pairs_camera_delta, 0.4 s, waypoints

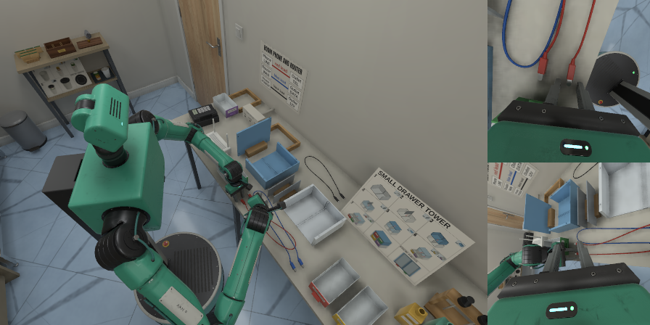R 80 155 1103, 15 -25 96, 56 82 12, 34. L -24 186 1368, 13 72 68, -77 51 -40, 32. Base. Camera 1190, -2 -63 -77

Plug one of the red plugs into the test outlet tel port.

R: position x=+1 y=+0 z=+0 | L: position x=+1 y=+2 z=+2 grip=-32 | base forward=+0 left=+0 turn_left=+0.0
